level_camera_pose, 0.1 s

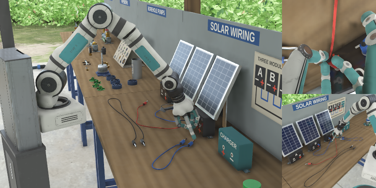R 214 672 1573, 39 91 11, 88 -41 24, 10, tips 0 -14 142, 89 -29 145, 12 4 142, -12 4 142, -89 -29 145. Base. Camera 719, -1 31 95, 100 3 0
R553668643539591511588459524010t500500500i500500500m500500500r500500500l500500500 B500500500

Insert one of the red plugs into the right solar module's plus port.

R558667644541591511587458524000t500517490m486493491r515493491l499500500
